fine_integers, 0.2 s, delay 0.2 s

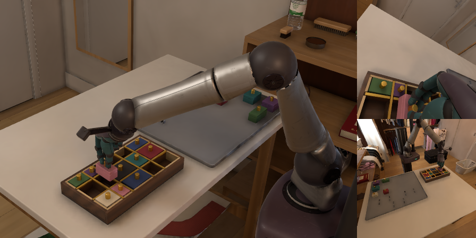R 572 195 107, 0 -1 -100, 85 -52 0, 7, tips 15 36 125, 24 58 125, 6 58 125, -10 41 59, -22 41 53. Base. Camera -55 990 880, 39 -75 -53, -87 -50 6
57152,19501,10748,27343,15349,-102,652,1480,3633,12465,2376,5778,12517,599,5791,12543,-980,4102,5934,-2153,4099,5344,0,0,0

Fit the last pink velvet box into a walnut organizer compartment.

57281,20141,9977,27333,15421,-35,0,1502,4228,12308,2316,5540,12401,591,5521,12411,-985,4115,5928,-2124,4105,5338,6,-1,-1
